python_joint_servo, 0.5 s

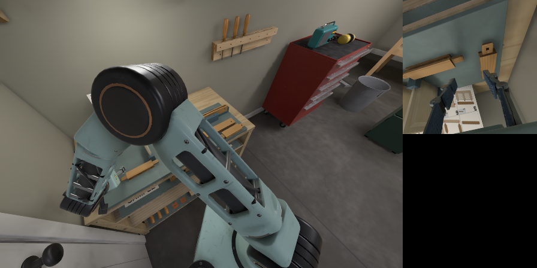R joints -67 46 33 109 -100 47 -54, 131 595 924, 45 46 -76, -71 70 0, 67. Torso joints 395. Base. Camera -7 154 1524, 60 16 -79, 26 -97 0
arm.servo_j([-1.176, 0.795, 0.569, 1.904, -1.739, 0.823, -0.941])
arm.gripper.move(0.067)
torso.move(0.395)
base.move(0.000, 0.000, 0.000)

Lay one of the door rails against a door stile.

arm.servo_j([-1.293, 0.920, 0.573, 1.719, -1.740, 0.934, -0.950])
